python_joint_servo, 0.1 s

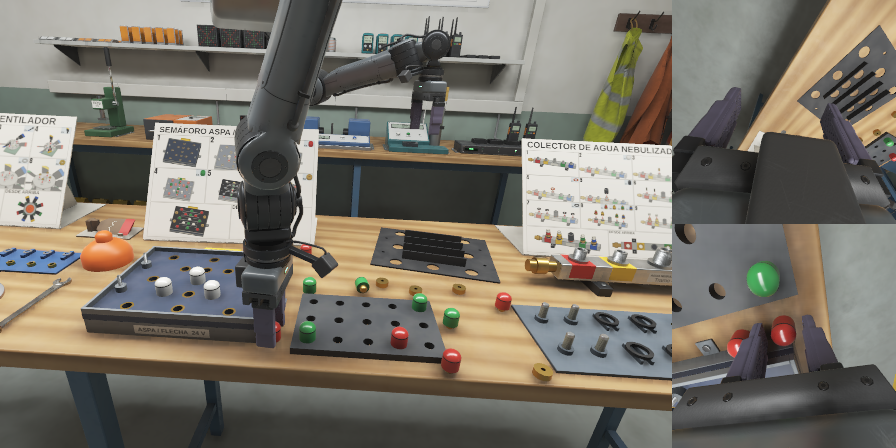R joints 2 83 -108 99 17 -16 -67, -44 -509 27, 0 0 -100, -43 -90 0, 41. L joints 24 -11 -39 89 16 -115 25, 461 -50 271, 0 0 -100, 0 -100 0, 94. Torso joints 689. Base. Camera -104 -979 399, 30 88 -38, 95 -30 4
right.servo_j([0.027, 1.449, -1.876, 1.735, 0.289, -0.278, -1.171])
right.gripper.move(0.041)
left.servo_j([0.414, -0.195, -0.680, 1.548, 0.277, -2.004, 0.442])
left.gripper.move(0.094)
torso.move(0.689)
base.move(0.000, 0.000, 0.000)

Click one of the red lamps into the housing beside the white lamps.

right.servo_j([0.027, 1.451, -1.876, 1.738, 0.289, -0.279, -1.172])
right.gripper.move(0.001)
